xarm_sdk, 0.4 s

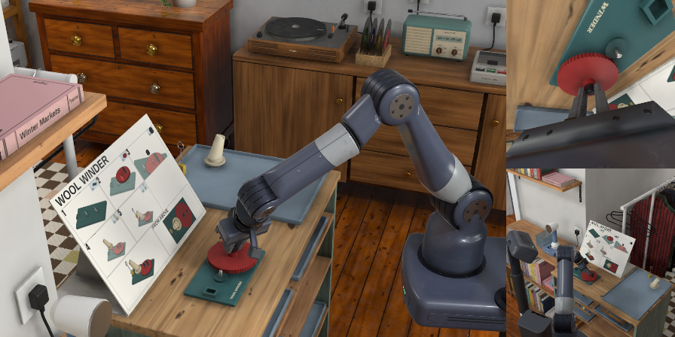R 582 126 55, 30 -40 -87, 80 60 1, 17. Base. Camera 389 1437 1039, 9 -86 -51, -99 -10 -1
arm.set_servo_cartesian([581.8, 126.4, 54.6, 179.5, 30.1, 126.4])
arm.set_gripper_position(128)
base.move(0.0, 0.0, 0.0)

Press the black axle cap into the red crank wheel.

arm.set_servo_cartesian([581.8, 126.5, 56.7, 179.5, 30.1, 126.4])
arm.set_gripper_position(244)
base.move(0.0, -0.1, 0.0)
